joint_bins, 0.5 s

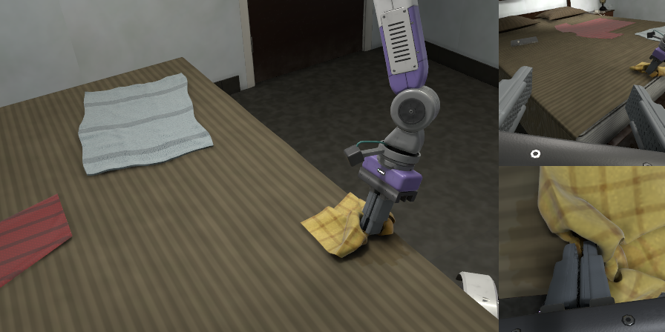R joints 105 39 33 138 13 -30 121, 162 -472 18, 28 -25 -93, -68 -74 -1, 6. L joints 20 37 1 115 66 75 11, 417 68 289, 7 -99 -7, -97 -5 -25, 94. Torso joints 141. Camera 870 -423 637, -77 -29 -56, -29 95 -9

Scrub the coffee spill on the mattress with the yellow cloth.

80 143 132 146 166 80 135 20 128 128 128 128 128 128 128 255 128
